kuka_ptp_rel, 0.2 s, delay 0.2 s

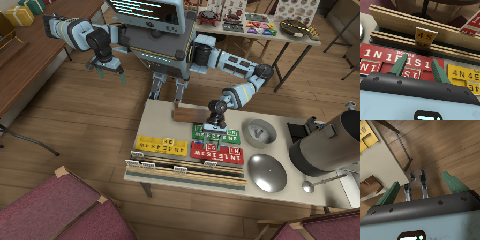R joints 150 39 -88 117 -63 96 -99, 409 -140 243, 0 0 -100, 0 -100 0, 110. L joints 138 86 -115 128 39 -57 70, 528 435 82, 72 15 -68, 20 -98 -1, 62. Torso joints 294. Base. Camera 923 343 833, -55 -12 -83, -30 95 6

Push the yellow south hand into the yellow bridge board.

R: PTP_REL {A1 -0.07, A2 0.03, A3 -0.04, A4 0.04, A5 -0.06, A6 -0.05, A7 -0.01}
L: PTP_REL {A1 1.29, A2 -1.88, A3 -4.14, A4 -1.83, A5 -6.71, A6 1.30, A7 5.86}
